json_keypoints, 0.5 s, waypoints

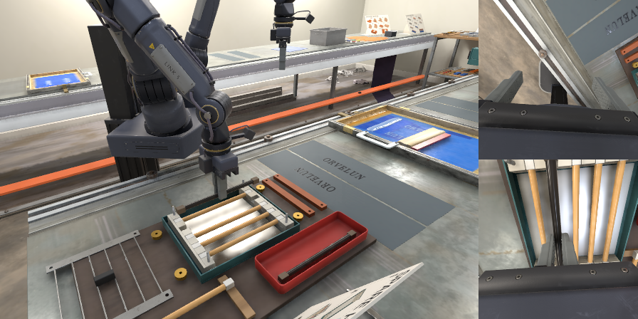R 296 -448 106, 0 0 -100, 66 -75 0, 10. L 442 57 330, 0 0 -100, 0 -100 0, 110. Base. Camera 440 -1064 544, -13 87 -48, 99 13 -3
{"right": {"points": [296.3, -447.6, 225.7, 286.2, -436.7, 105.7, 306.2, -459.5, 105.7]}, "left": {"points": [442.0, 57.2, 450.4, 441.8, -7.6, 330.3, 441.8, 122.4, 330.5]}, "base": [0.0, 0.0, 0.000]}

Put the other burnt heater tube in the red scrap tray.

{"right": {"points": [471.1, -510.7, 237.2, 464.3, -503.4, 117.2, 477.4, -518.4, 117.2]}, "left": {"points": [442.0, 57.0, 450.4, 441.9, -7.9, 330.4, 441.9, 122.1, 330.5]}}
